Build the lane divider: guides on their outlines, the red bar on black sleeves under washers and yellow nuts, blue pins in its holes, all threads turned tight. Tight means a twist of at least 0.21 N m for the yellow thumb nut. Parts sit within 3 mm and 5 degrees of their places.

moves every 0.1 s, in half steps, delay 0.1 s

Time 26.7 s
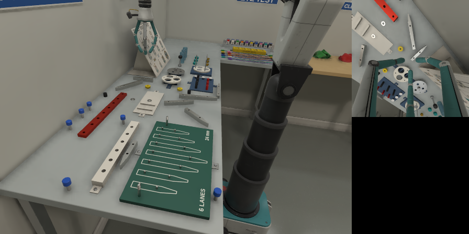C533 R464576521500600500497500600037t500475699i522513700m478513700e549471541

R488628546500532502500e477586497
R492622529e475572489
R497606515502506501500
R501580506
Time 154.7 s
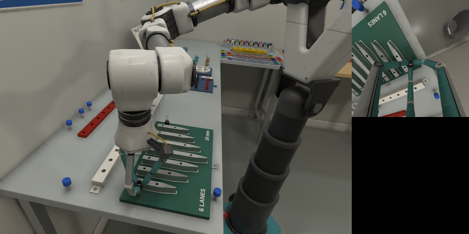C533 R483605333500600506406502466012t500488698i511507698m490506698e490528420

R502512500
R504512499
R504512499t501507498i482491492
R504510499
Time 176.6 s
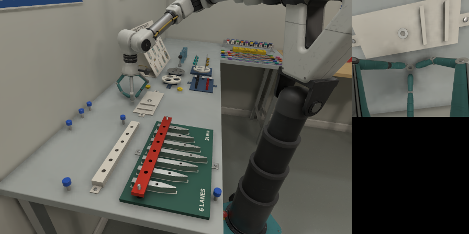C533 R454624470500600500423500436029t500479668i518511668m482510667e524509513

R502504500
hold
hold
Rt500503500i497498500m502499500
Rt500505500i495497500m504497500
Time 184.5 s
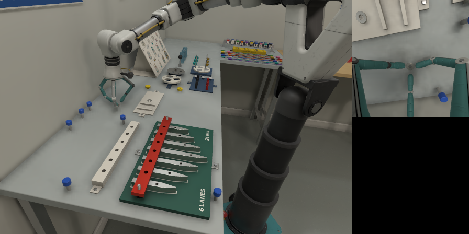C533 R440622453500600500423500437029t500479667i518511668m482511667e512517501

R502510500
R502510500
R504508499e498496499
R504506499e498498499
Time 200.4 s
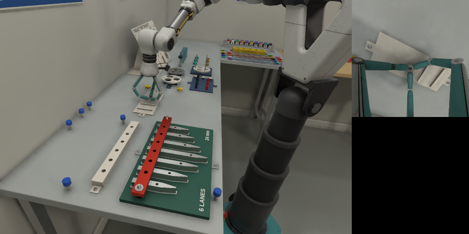C533 R475619466500600500477500403014t500488667i513507668m487507668e534503520

R523424449500498500500
R537434420
R547452393500496500500
R554474372
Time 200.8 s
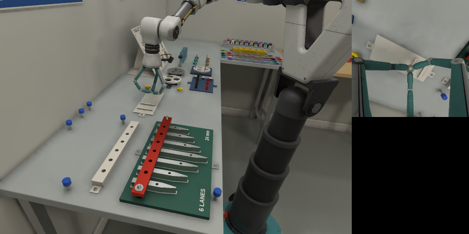C533 R480608456500600500477500403014t500488667i513507668m487507668e535500521

R558490363500496500500
R560498361500496500500
R561500365500496498500e431554442
R556504378500496498500e434550439
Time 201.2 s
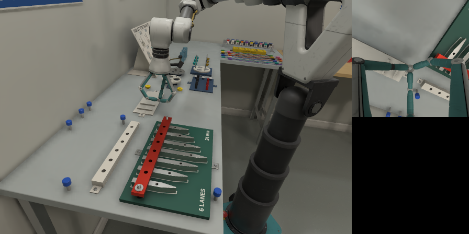C533 R490606432499600500480500402014t500488667i513507668m487507668e526508515

R546510397
R534518426
R521522456498498500500
R512516481
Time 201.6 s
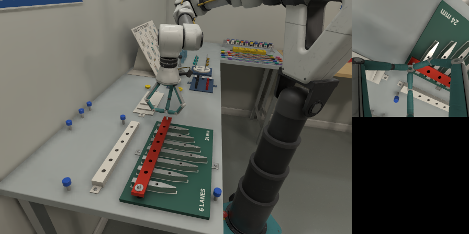C533 R497608415500600500481500402014t500488667i513507668m487507668e515518504

hold
hold
R501498498t500503499i495497496m505497497
hold
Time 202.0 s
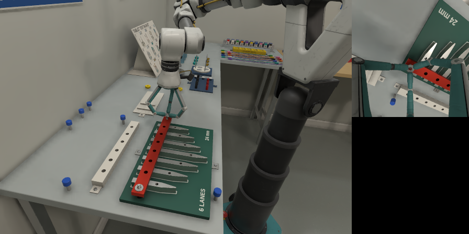C533 R498610414500600500482500402014t500488667i513507668m487507668e514520502

hold
hold
hold
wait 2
R503496497
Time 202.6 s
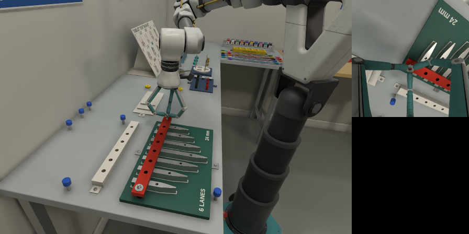C533 R498610414500600499482499402014t500487667i512507667m487506668e514520502

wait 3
Ri496497498m506498497
R502502500
R502506500
R502510500
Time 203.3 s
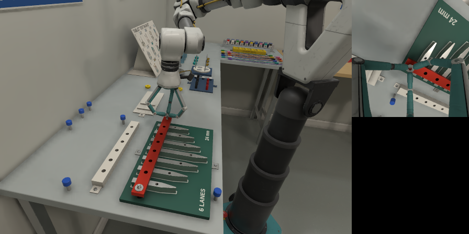C533 R498610414500600499482499402014t500487667i513507667m487506667e514520502

R503512497
R503512497
R503510497
R502510500
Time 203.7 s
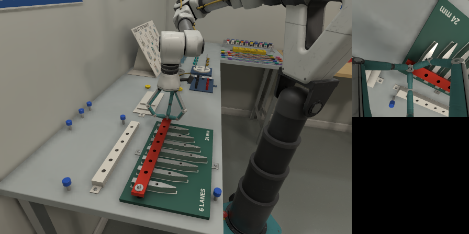C533 R498613414500600499482499402014t500487667i513507667m487506667e514521502

R502510500
hold
hold
hold
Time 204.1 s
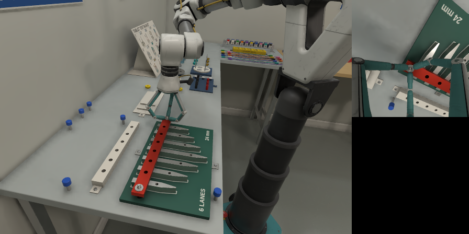C533 R498614414500600499482499402014t500488667i513507667m487507667e514521502

Rt500502499i498499499m503499499
Rt500499500i499500500m500499500
Ri501500500m499500500
Rt500498500i502501500m498501500
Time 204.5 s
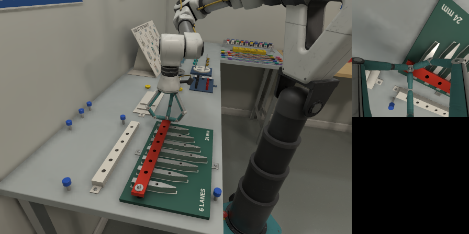C533 R498614414500600499482499402015t500487667i513507667m487507668e514521502

Rt500497500i503501500m497502500
Rt500497500i503502500m497502500
Rt500491500i507504500m493504500
Rt500488501i508506500m492505500
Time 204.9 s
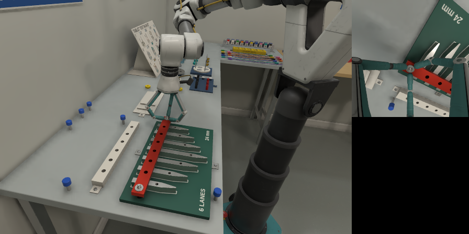C533 R498614414500600499482499402022t500484667i516509667m484508668e515522502

Ri506504500
Ri503502500
Rt500499500m499501500
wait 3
R500490502
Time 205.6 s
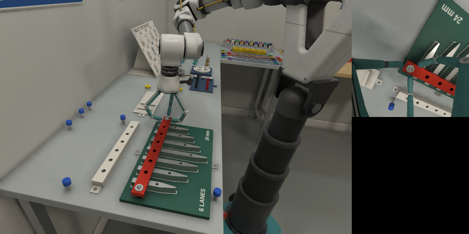C533 R498614414500600499482499402042t500472668i524513667m476513668e515522502

R498476511
R492466535502498500500
R480466571502494500500
R471474603500490500500
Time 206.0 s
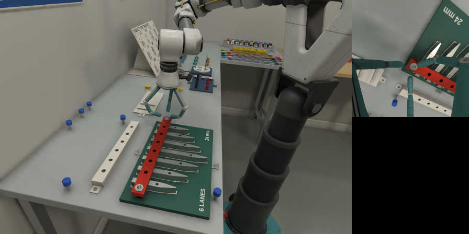C533 R496611418500600500483500402042t500472668i524513667m476513668e516519504

R465484623500488500500
R461490632500486502500
R462494634500486502500
R460498635500486500500
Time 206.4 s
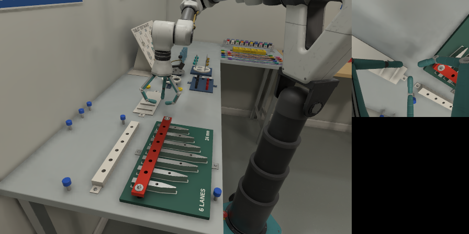C533 R489608439500600500490500400042t500472668i524513667m476513668e527508515

R462498634502486500500
R460498635502488500500
R460496635500488502500
R460496635500486502500
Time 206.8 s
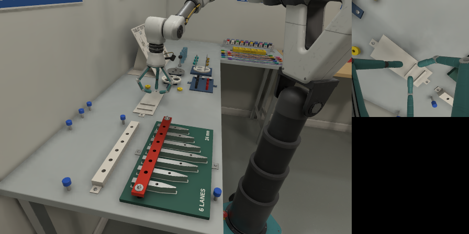C533 R482608463501600500498500400042t500472668i524513667m476513668e539498523

R462496634500486502500
R461498632502486500500
R461502630502486500500
R464514617502488500500
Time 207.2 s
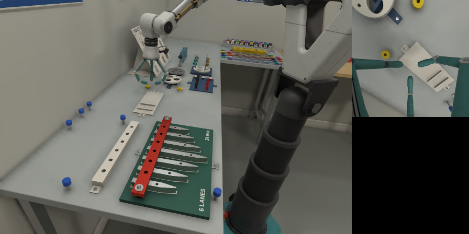C533 R474608487500600500507500400042t500472668i524513667m476513668e546492526

R471530597500490502500
R483540566
R492540537
R499530515502498501500
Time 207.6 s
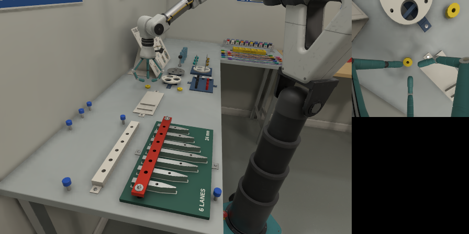C533 R469614503500600499512499401042t500472668i524513667m476513668e546493526

hold
hold
hold
R501498498500500500500
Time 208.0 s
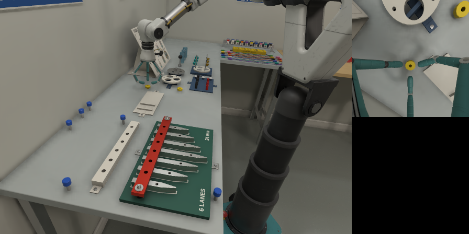C533 R469617505500600500513500401042t500472668i524513667m476513668e544494525

hold
hold
hold
R503504497
R501514498
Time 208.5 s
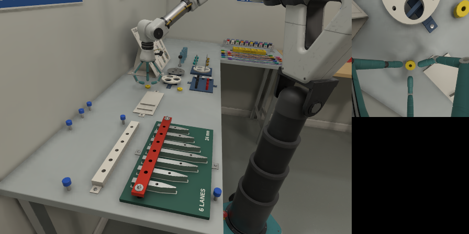C533 R469617505500600500513500401042t500472668i524513667m476513668e544494525

R501526498
R502530500
R502528500
R504518499
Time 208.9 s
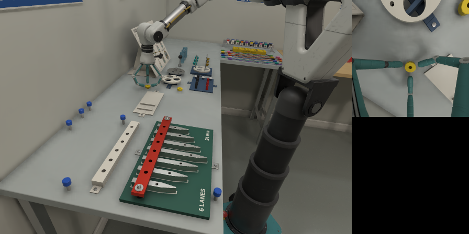C533 R469621505500600500513500401042t500472668i524513667m476513668e543496525

R503508497
R503502497
hold
hold
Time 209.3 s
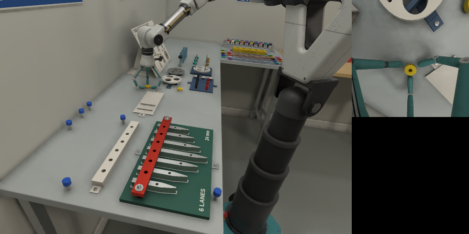C533 R469624505500600500513500401042t500472668i524513667m476513668e542497524

hold
Rt500505500i496498500m505498500
hold
Rt500505500i496498500m505497500
Rt500505500i496498500m504497500
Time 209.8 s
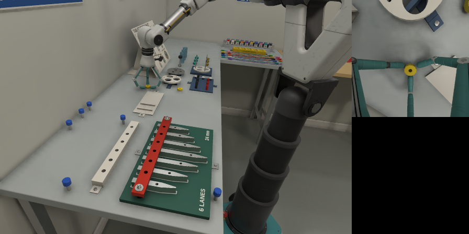C533 R469624505500600500513500401033t500477668i520512667m481512668e542497524

Rt500505500i496498500m504497500
Rt500501499i499499499m501499499
Rt500503498i497498498m504498498
Rt500505497i494496497m507496496
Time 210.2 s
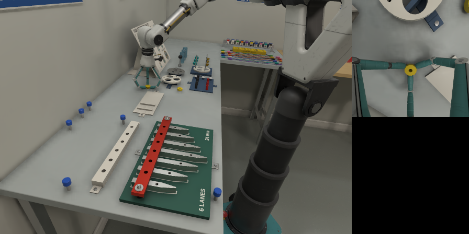C533 R469624505500600500513500401027t500480667i518510667m483510668e542497524

Rt500506497i493496497m508495496
Rt500506497i493496497
hold
hold
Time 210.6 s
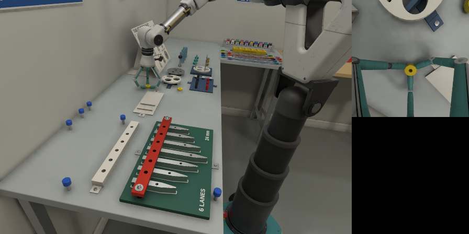C533 R469624505500600500513500401024t500482667i517509667m485509667e542497524

R501476498
R503452493500498500500
R503416479500490500500
R506392457500478500500
R508394422500464500500
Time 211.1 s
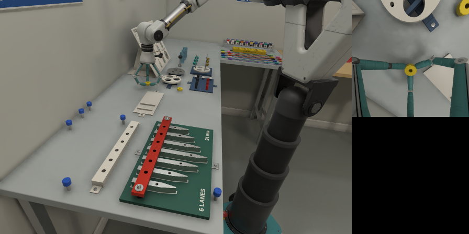C533 R469618504500600500515500401024t500482667i517509667m485509667e544494525

R512412392500454500500
R512444368500446500500i492496496m507495496
R512468358500444500500
R514486351500442500500
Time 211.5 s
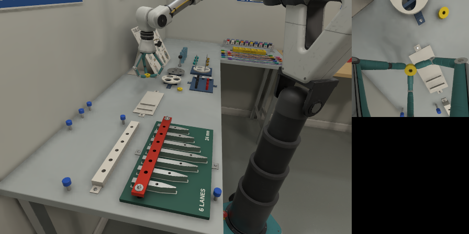C533 R470602487499600500539500408024t500482667i517509667m484509667e546492526

R514494349500442500500i493496497
R513498347500442500500e431544467
R513498347500444498500
R513496347500444500500
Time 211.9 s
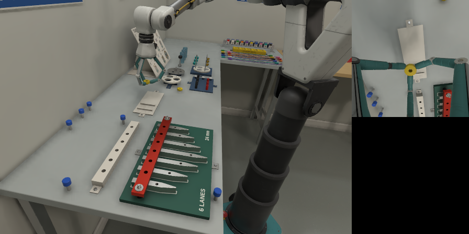C533 R472601461500600500569500427024t500481667i516510666m484509667e536500521

R516498348500444500500
R516498348500442500500
R514498349498442500500e416546423
R513498347498442500500e413540411
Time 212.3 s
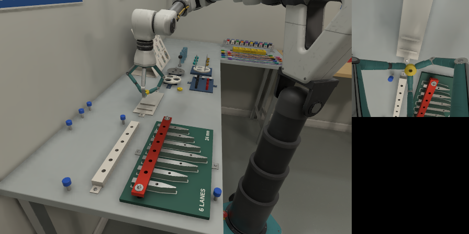C533 R475601434500600500589500455024t500481667i516510666m484509667e520508511

R514498349498444500500
R514496349500444500500
R514498349500444500500
R514496349500444500500
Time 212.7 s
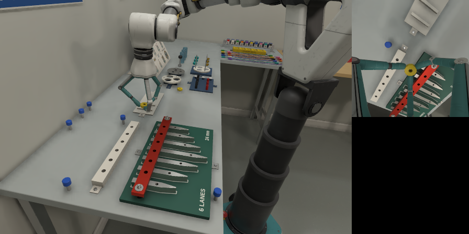C533 R477601407500600500599500489024t500481667i516510666m484509667e505516493

R516498348500442500500
R516496348498442500500
R516498348499442502500
R514498349499444502500
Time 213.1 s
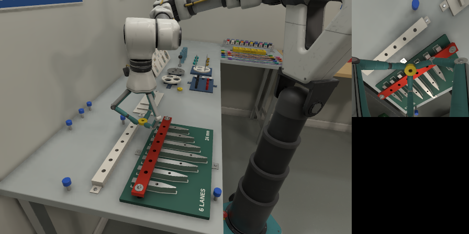C533 R479601381500600500597500524024t500481667i516510666m484509667e493521470

R514498349499444502500
R514498349500444500500
R515504353500446500500e484492360
R513518370498452500500e495500374
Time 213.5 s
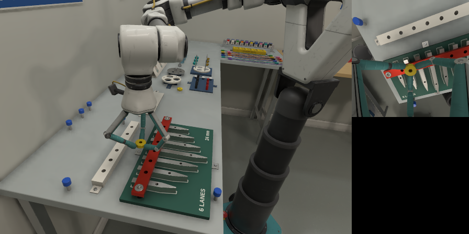C533 R481601354500600500583500556024t500481667i516510666m484509667e487523445

R510534395498462500500
R507542435499476502500
R504540466499488502500
R504526489
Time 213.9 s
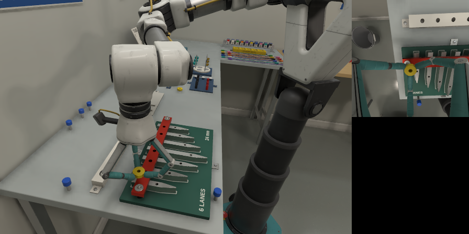C533 R483606334500600501567499575024t500481667i516510666m484509667e487524425

R503512497498498500500
hold
hold
hold
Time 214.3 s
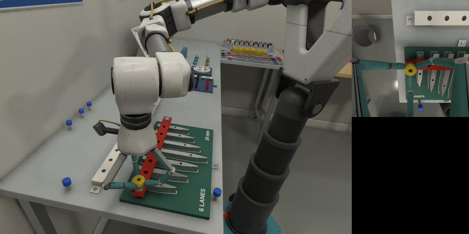C533 R483610333500600500565500576024t500481667i516510666m484509667e488526424

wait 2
R502500500m508496496
R500504500
R500510500
R502512500
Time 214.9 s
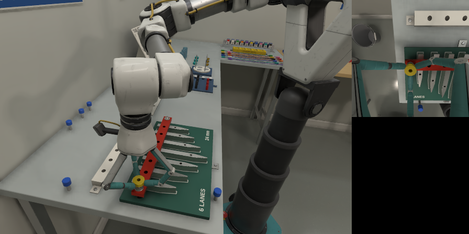C533 R483610333500600500565500576024t500482667i516510666m484509667e488526424

R504510499
hold
hold
hold
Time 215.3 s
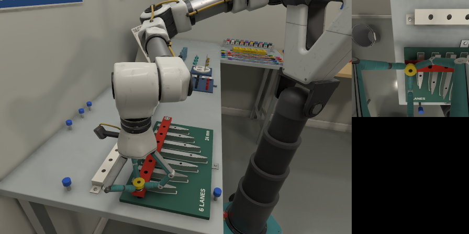C533 R483612333500600500565500576024t500482666i516509666m484509667e488527424

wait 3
R500500500
hold
hold
R502500500500522500500
R502500500500548500500
R502500500500584500500
R500500500500612500500
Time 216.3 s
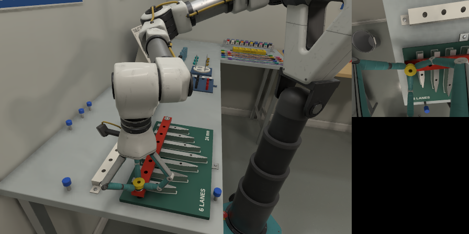C533 R483612333500600500577500564024t500482666i517509666m485509667e489528424

R502500500500630500500
R502500500500638500500
R502498501500640500500
R502500500500640500500e518536500
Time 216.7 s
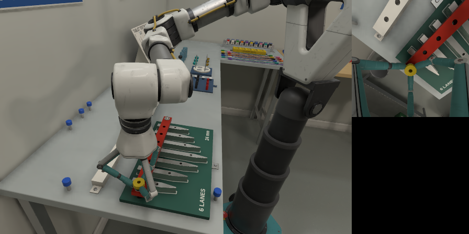C533 R483612333500600500600500491024t500482666i517509666m485509667e491534424

R502500500500640500500
R502500500500638500500
R502500500500638500500
R502500500500640500500t500505498m507494496
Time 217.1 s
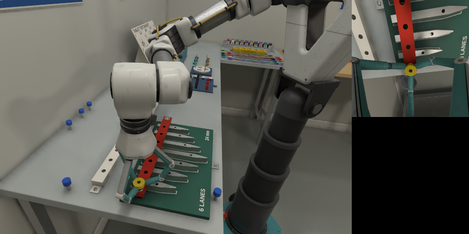C533 R482612333500600500560500420024t500482666i517509666m485510667e495540424

R502500500500640500500
R502500500500640500500
R502500500500638500500
R502500500500638502500
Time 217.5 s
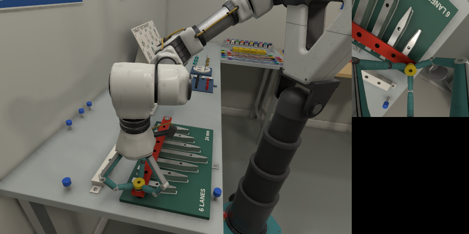C533 R482612333500600500479500402024t500482667i517509666m485509666e500549423

R504500499500638502500
R504498499500640502500e530532487
R502500500500640500500e519518492
R502500500500640500500e507506496
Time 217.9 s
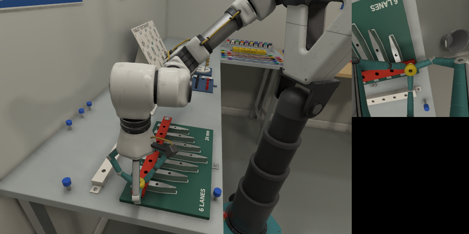C533 R483612333500600500413500451024t500482667i517509666m485509666e508557420

R502500500500638500500e504502499
R502500500500638502500e504504499
R502500500500640502500e506506499
R501500498500636500500
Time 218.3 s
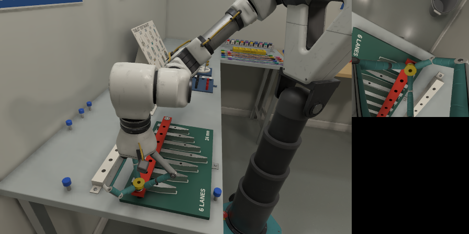C533 R483612333500600500405500532024t500481667i517509666m485509666e509558419

R501500498500618500500
R501500498500592500500e529524485
R502498500500556502500
hold
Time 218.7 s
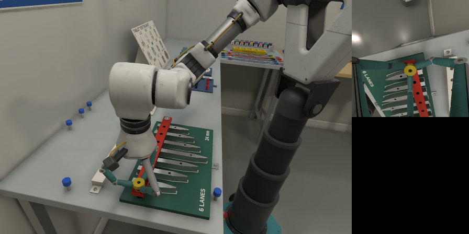C533 R483612333500600500446500584024t500481667i516509666m484509666e513561417

hold
R501500498500502500500
hold
Rt500505498i494498497m505496497
R502498500500494500500t500501499i498499499m502499499
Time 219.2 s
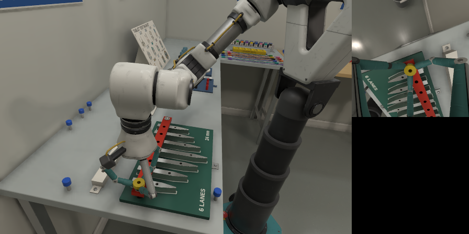C533 R483612333500600500452500588024t500481667i516509666m484509666e514562416

R502498500500486500500t500499500i501500500m500500501
R502500500500468500500t500499500i501500500m499500500
R501500498500448500500t500498500i502501500m499501500
R501500498500416500500t500498500i502501500m498502500
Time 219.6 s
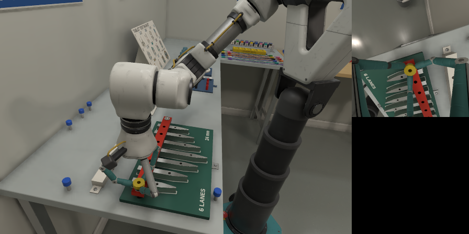C533 R483612333500600500445500584027t500480667i518510666m483509667e513562417

R502498500500390500500t500497500i502501500m498502500e456460523
R502496500500374500500t500499500
R502496500500368500500m498501500
R502498500500366500500
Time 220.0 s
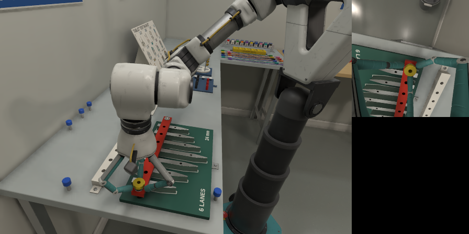C533 R482612333499600500408499538032t500477667i520511667m481511667e507556420

R502498500500364500500t500499501i501501501
R504498499500364500500e460450513
R502498500502364500500m500501500
R502498500502366500500
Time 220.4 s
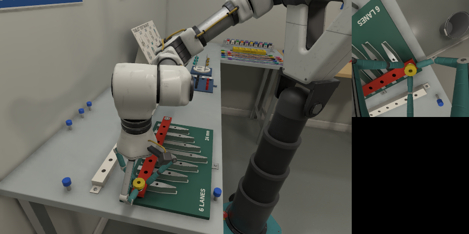C533 R483612333499600500409499458034t500476668i521512667m479511667e500548423

R501498498501366498500
R501498498500366498500
R502498500500366500500
R502498500500366500500
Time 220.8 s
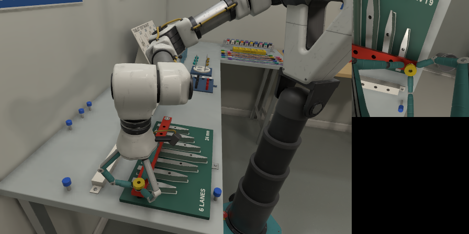C533 R482612333500600500469500405035t500476668i521512668m480512667e495540424

R504498499500364500500e478456501
R504496499500364500500
R502496500500364500500
R502498500500366500500
